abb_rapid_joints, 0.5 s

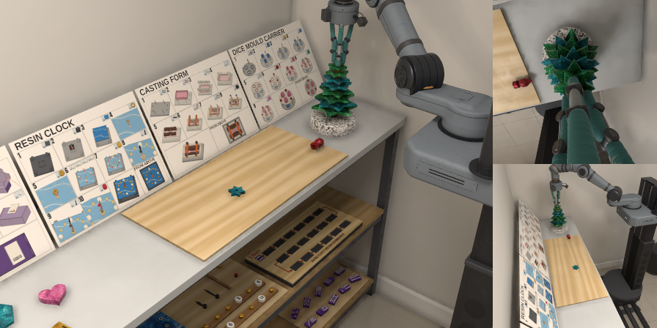R joints 2 32 50 50 -29 95 -92, 617 -269 253, 0 0 -100, 49 -87 0, 20. Torso joints 901. Base. Camera -409 1508 1075, 53 -67 -52, -78 -63 1
MoveAbsJ [1.6,31.8,50.2,50.1,-28.7,95.3,-91.7], vmax, fine, tool0;
g_MoveTo 20.0;
Set_torso [901.2];
Set_base [0.0,0.0,0.0];

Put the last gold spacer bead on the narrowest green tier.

MoveAbsJ [2.5,30.7,49.7,49.3,-29.4,96.9,-92.1], vmax, fine, tool0;
g_MoveTo 45.1;
